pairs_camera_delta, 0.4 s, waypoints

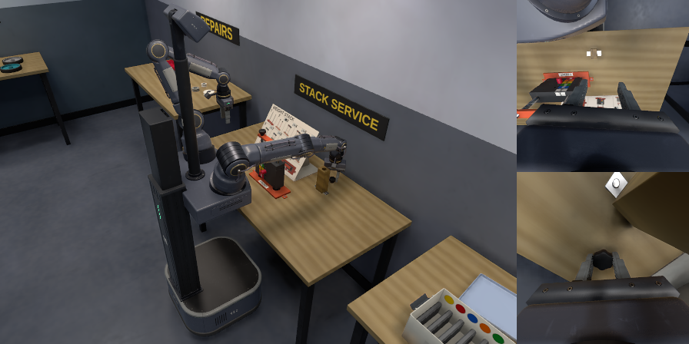R 404 39 1939, 0 81 58, -98 -12 16, 34. L -170 -276 1832, 1 82 58, -44 -52 73, 56. Base. Camera 1897, 0 -81 -58

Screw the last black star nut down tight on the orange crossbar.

R: position x=-13 y=-71 z=-46 rotation rx=+0.0 ry=-18.4 rz=-13.3 grip=-6 | L: position x=+0 y=+0 z=+0
